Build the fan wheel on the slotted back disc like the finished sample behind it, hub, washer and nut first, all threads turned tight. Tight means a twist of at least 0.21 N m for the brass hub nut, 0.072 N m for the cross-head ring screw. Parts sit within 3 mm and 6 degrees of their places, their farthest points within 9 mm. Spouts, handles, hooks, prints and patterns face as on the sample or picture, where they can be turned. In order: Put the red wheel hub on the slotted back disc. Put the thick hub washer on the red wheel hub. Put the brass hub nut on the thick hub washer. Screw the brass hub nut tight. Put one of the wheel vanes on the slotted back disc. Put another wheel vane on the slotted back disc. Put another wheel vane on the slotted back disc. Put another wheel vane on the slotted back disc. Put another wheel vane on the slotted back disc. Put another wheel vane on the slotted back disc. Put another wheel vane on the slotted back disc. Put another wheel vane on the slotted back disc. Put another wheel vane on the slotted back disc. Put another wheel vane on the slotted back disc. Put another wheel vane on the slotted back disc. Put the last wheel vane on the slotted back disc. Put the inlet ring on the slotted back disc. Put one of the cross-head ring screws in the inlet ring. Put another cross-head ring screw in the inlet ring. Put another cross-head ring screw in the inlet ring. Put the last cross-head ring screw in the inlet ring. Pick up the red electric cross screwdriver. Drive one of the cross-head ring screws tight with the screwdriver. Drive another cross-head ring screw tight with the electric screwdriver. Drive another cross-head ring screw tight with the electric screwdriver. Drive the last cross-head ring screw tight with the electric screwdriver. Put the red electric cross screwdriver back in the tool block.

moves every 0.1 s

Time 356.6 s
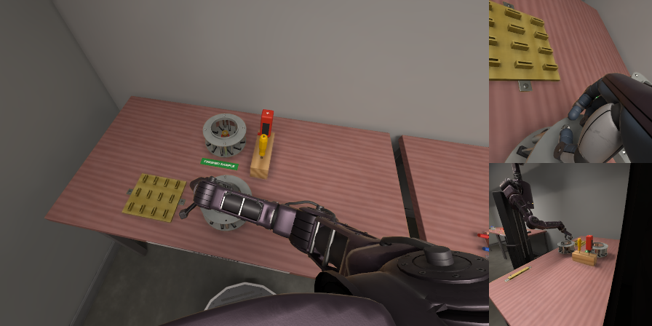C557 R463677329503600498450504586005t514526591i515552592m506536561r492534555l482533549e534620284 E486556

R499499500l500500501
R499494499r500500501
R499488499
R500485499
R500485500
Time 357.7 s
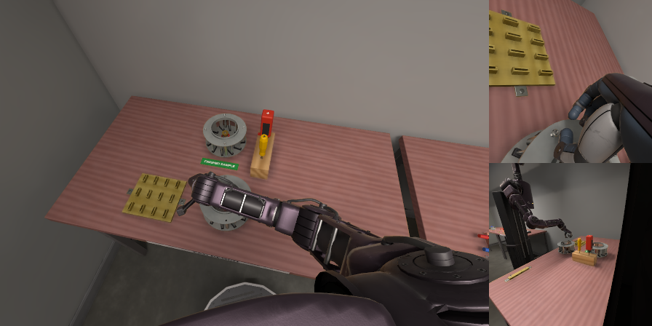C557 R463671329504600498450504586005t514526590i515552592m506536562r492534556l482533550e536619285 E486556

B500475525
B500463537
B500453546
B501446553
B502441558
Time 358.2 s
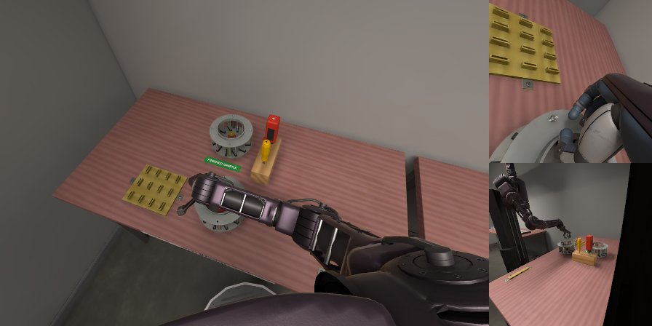C557 R463671329503600498450504586005t514526590i515552592m506536562r492534556l482533550e534619284 E486556

B502443557
B501446554
B501453548
B501462539
B500474526
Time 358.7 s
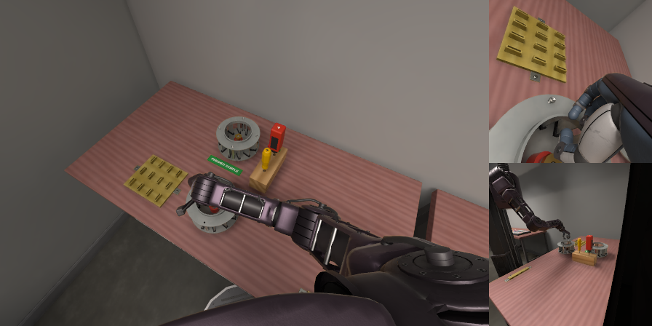C557 R462671329503600498450504586005t514526590i515552592m506536562r492534556l482533550e533619284 E486556

B500486513
hold
hold
hold
hold
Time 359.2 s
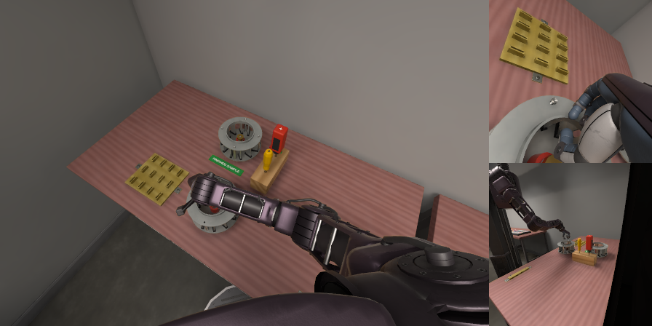C557 R463671329504600498450504586005t514526590i515552592m506536562r492534556l482533550e536619285 E486556

hold
E498504
E489519
R498500499 E478537
E473545
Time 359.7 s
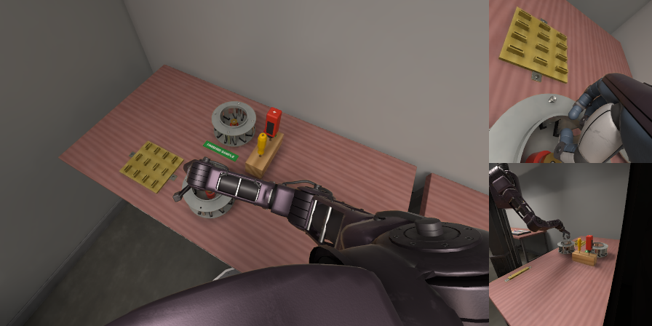C562 R458670328504600498445504584005t514526590i515552592m506536562r492534556l482533550e533618288 E484561

E479535
hold
hold
hold
hold
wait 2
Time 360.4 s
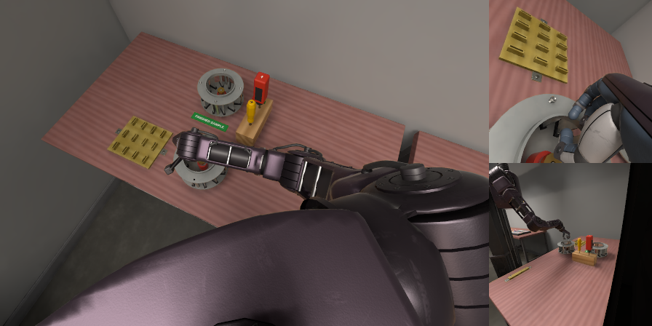C567 R452668327504600498441504580005t514526590i515552592m506536562r492534556l482533550e530616291 E480567

R506500495500501500500t500499500i500501500
R514501490500503500500
R529503481500506500500
R539505474501508500500
R548506468501510500500
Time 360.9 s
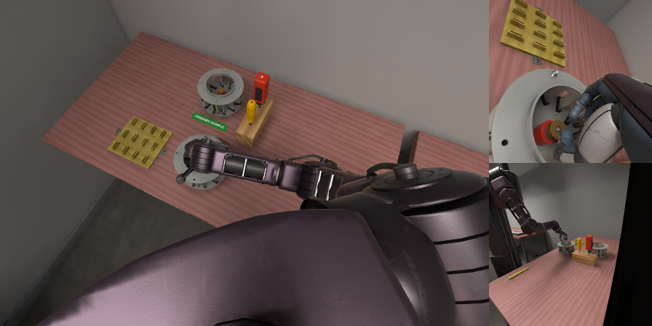C567 R464669320503600498448503585007t514525590i515553592m506536562r492534556l482533550e539619286 E480567

R550506467500510500500
R550506467500510500500e546502472
R549506468500510500500e545498472
R549506467500510500500e544495471
R549506467500511500500e542492469
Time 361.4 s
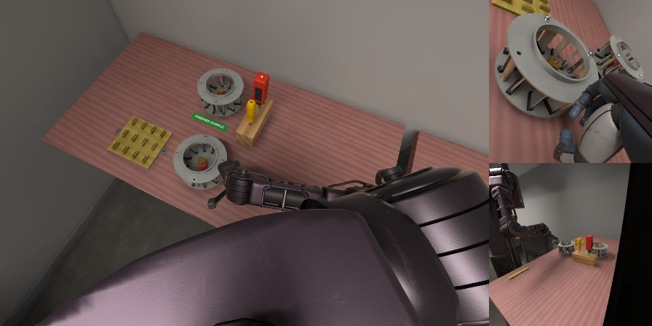C567 R488672304502600498463503593007t514525590i515553592m506536562r492534556l482533550e560620272 E480567

R550507467501511500500e542489469
R549507467501510500500e540485470
R549506468500510500500e539482472
R549506468500510500500e536479473
R550506468500510500500e535476474
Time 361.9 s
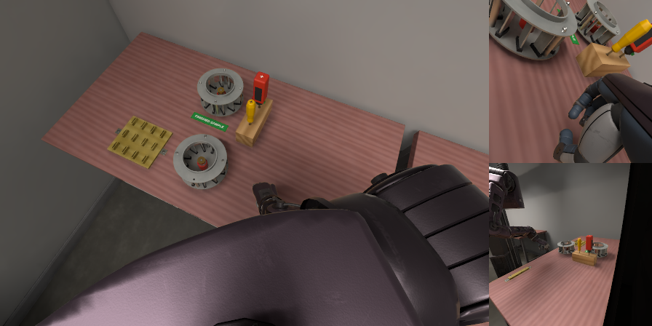C567 R512675288501600499479502598007t514525590i515553592m506536562r492534556l482533550e580612258 E480567

R549506467501510500500e532474476
R550506468501511500500e530473479
R549507468500511500500e527472482
R549507468500510499500
R549506468500510499500
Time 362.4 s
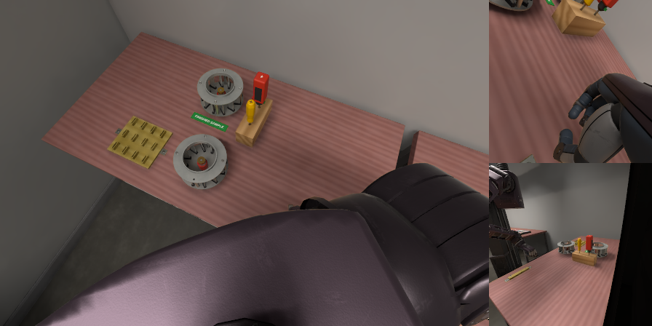C567 R536678273500600499496501600007t514525590i515553592m506536562r492534556l482533550e593599248 E480567

R549506468500510500500
R550506468500511500500
R550506468501511500500
R549507468501510500500e510481492
R543514472500509500500
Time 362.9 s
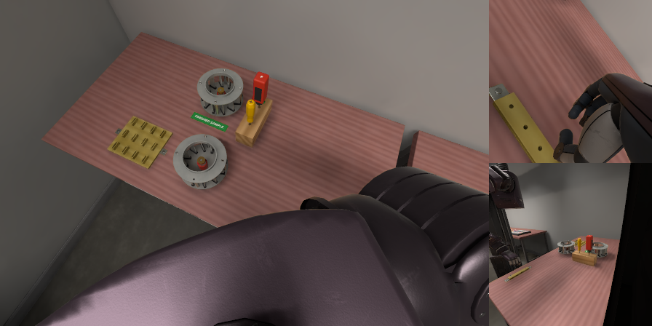C567 R560681257499600500513500599007t514525590i515553592m506536562r492534556l482533550e601588241 E480567

R535522478500507500500
R521525486
R509521494500502499500
R501513499
hold
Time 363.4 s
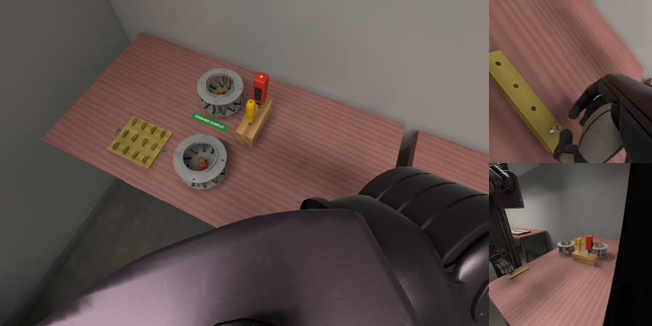C567 R568691252500600500518500598007t514525590i515553592m506536562r492534556l482533550e599590238 E480567

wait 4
R498500501
hold
R498500501
hold
hold
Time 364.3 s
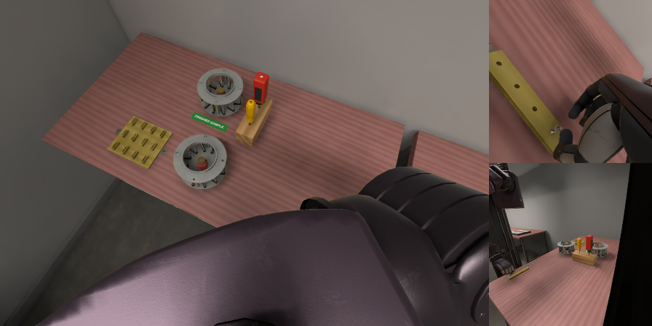C567 R568691252500600500518500598007t514525590i515553592m506536562r492534556l482533550e598590238 E480567

R498503501
R497507501
R498509501
R499509500
R499506500
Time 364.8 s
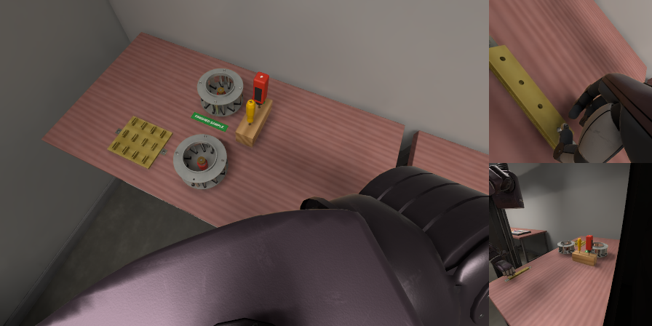C567 R568694253500600500518500598007t514525590i515553592m506536562r492534556l482533550e597592237 E480567

hold
hold
Rt500505500i500495500
hold
Ri501494500
Ri501494500
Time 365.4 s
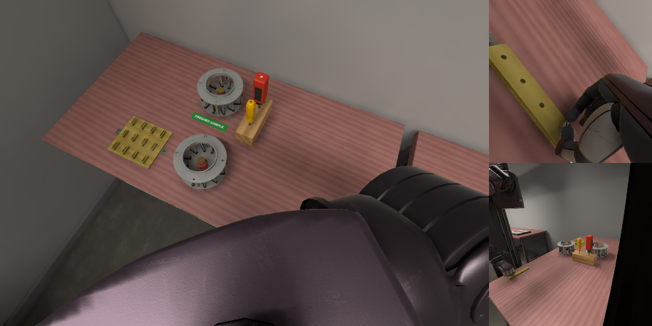C567 R567694253500600500518500598000t514530590i515549592m506536562r492534556l482533550e596593237 E480567

Rt501502500i501494499
Rt500499499i500499498r500500499
Ri500500498m500500499l500500499
R499500501t500499499i500501499m500500498r500500498
R499499501t500501500i500498500
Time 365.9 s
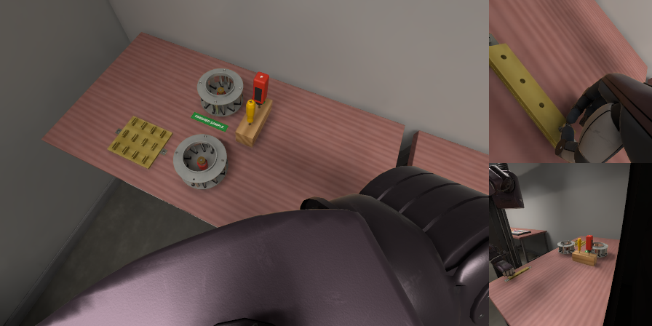C567 R568694253500600500518500598000t514529590i516546591m506536561r492534554l482533549e596593237 E480567

R499498501l500500499
R499497500t500505501i500497501m499500502r500500502l500500501
R499496500t500502500i500500499m499500501r500500501l500500501
R499494500i500500499l500501500
R499493501m500500499r500500499
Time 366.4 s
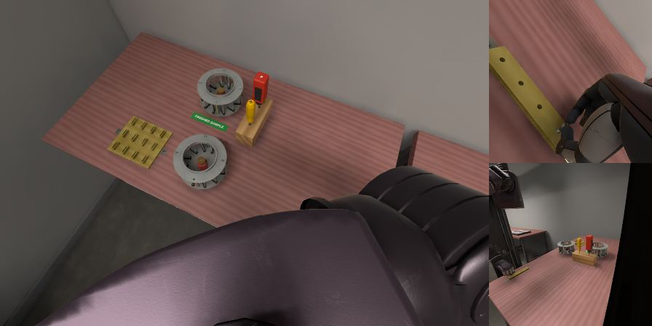C567 R568693253500600500518500598000t514530591i516546592m505536562r492534555l482533550e597592237 E480567

R499493501
R499493501i500498500
R499492500m500500499l500500499
R498488500500498500500
R497482501500495500500
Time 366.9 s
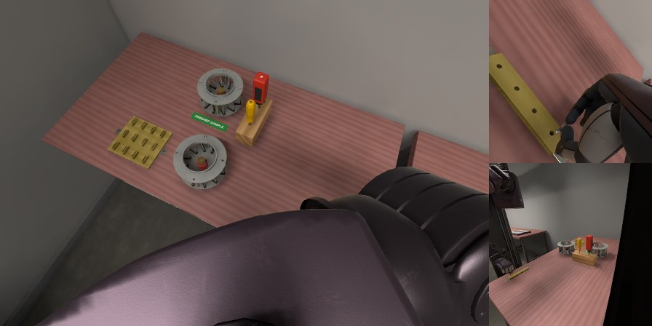C567 R568689253500600500518500598000t514529591i516546592m505536560r492534554l482534548e599589238 E480567

R490477506500491500500
R480475511500487501500
R465479518499483501500e506495520
R454484523499480501500e500504520
R446488527500479501500e496511518
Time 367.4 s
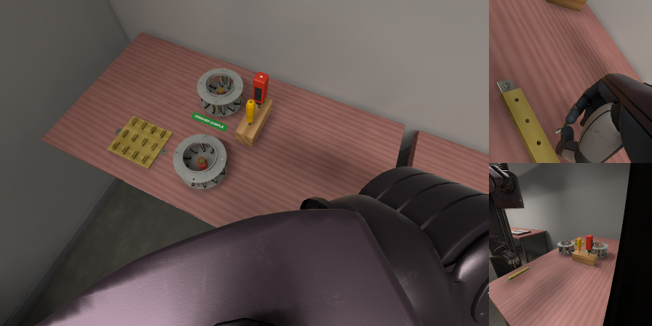C567 R556679258499600499495501600000t514529591i516546592m505536560r492534554l482534548e602585245 E480567

R445489527500479501500
R445489527500479501500
R446488527499479501500
R447489527499479501500
R446489528499478501500
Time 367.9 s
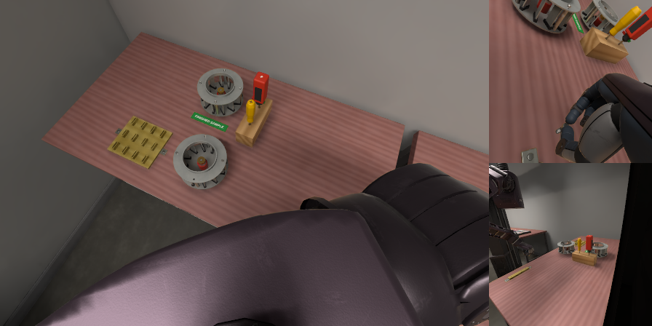C567 R531674271498600498462501592000t514529591i516546592m505536560r492534554l482534548e598593253 E480567

R446489528500478501500
R446488528500479501500
R446488527500479501500e475521537
R446489527499478501500
R446489527499478501500
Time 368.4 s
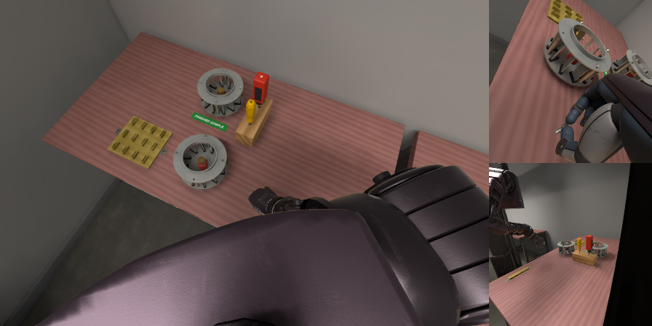C567 R506668284498600497432501573000t514529591i516546592m505536560r492534554l482534548e587604268 E480567

R445489528499479501500
R446488527499479501500
R446489527499479501500
R446489526499479501500
R447489526500479501500
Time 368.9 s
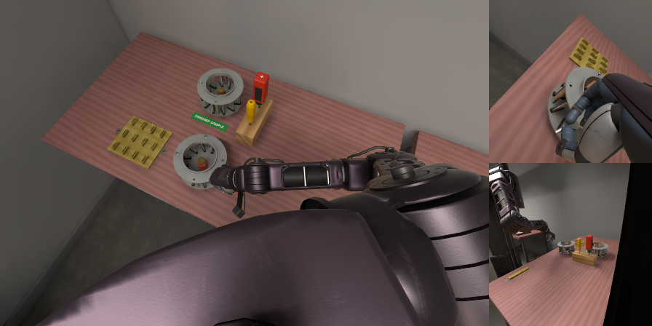C567 R480663297498600495411501545000t514529591i516546592m505536560r492534554l482534548e568609289 E480567

R447491526500479501500
R449495525500480501500
R459507520499486500500
R472519514500492500500e468496513
R486525506
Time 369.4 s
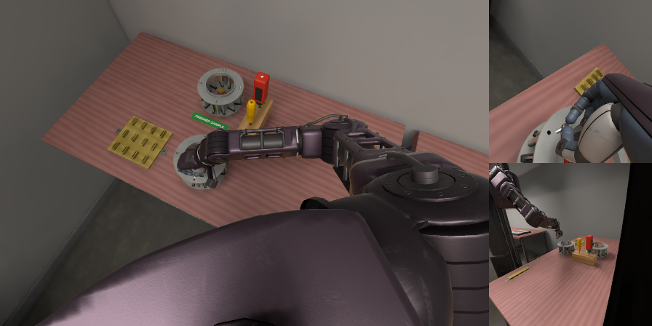C567 R459664307499600494402501519000t514529591i516546592m505536560r492534554l482534548e548605303 E480567

R495522501
R499514498
hold
hold
hold
hold
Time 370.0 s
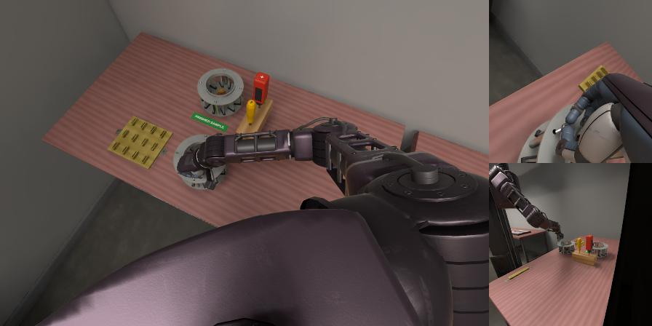C567 R458670308499600494402500519000t514529591i516546592m505536560r492534554l482534548e545607303 E480567

hold
hold
R500500498
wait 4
R498501499
R498502499
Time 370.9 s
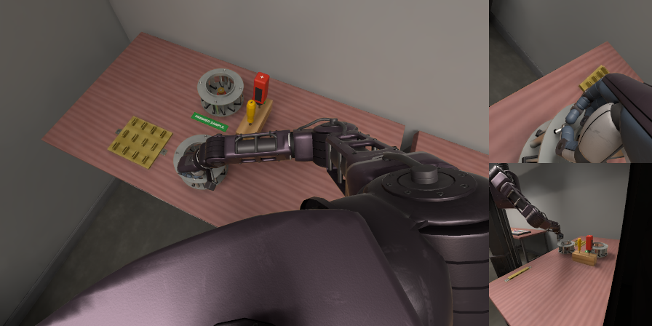C567 R458671308499600494402500519000t514529591i516546592m505536560r492534554l482534548e545607302 E480567

R498502499
hold
R499501499
R499502500
hold
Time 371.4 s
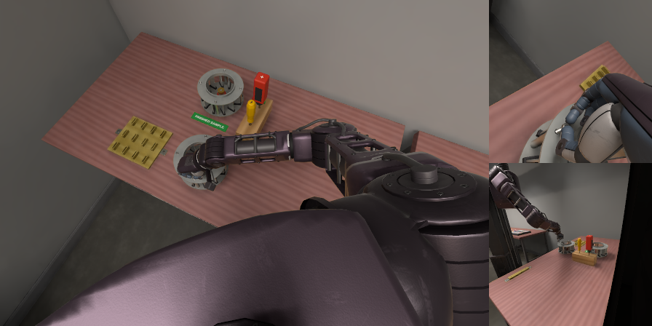C567 R458672308499600494402500518000t514529591i516546592m505536560r492534554l482534548e544607302 E480567

R499502499
R499501499
R499502499
hold
R499502499
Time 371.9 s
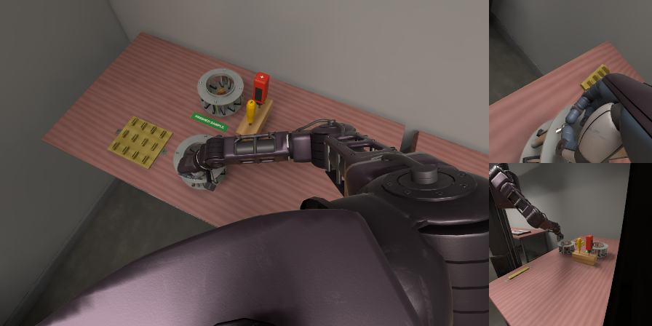C567 R458672308499600494402500519000t514529591i516546592m505536560r492534554l482534548e544608302 E480567

hold
R499502499
R499500499
hold
hold
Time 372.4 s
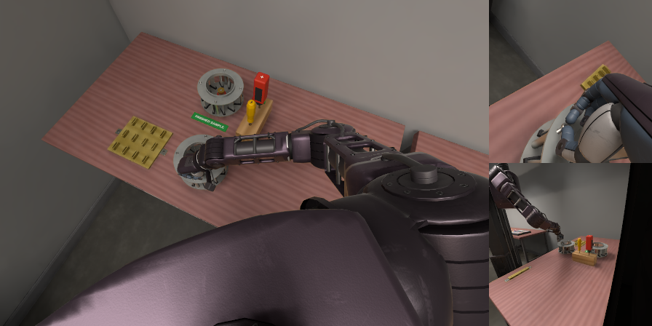C567 R457672308499600494402500519000t514529591i516546592m505536560r492534554l482534548e544608302 E480567

hold
hold
hold
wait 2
R499501500
R499502500
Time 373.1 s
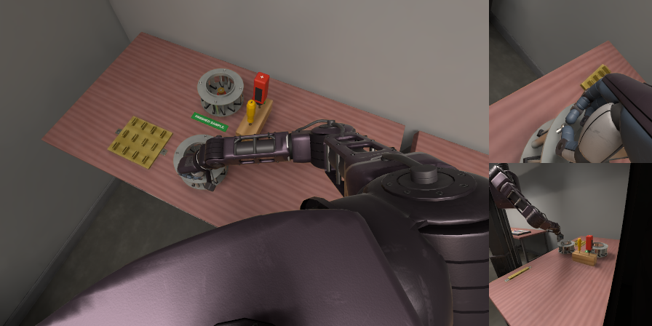C567 R458673308499600494402500519000t514529591i516546592m505536560r492534554l482534548e544608302 E480567

hold
R500500499
hold
hold
R499500499
